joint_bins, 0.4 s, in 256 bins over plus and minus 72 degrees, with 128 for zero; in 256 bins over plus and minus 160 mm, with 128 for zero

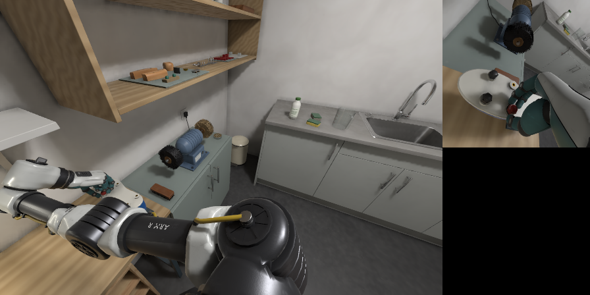R joints 65 -7 28 -39 -107 107, 611 -263 1025, -1 -1 -100, -30 -95 1, 17, tips 14 30 124, 24 61 126, 6 62 126, -10 43 56, -22 42 51. Torso joints 417. Base. Camera 30 -83 1535, 31 -74 -60, -92 -39 1

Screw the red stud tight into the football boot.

105 127 172 120 140 76 61 129 129 128 128 129 128 128 129 128 128 126 134 128 126 133 128 128 128 128
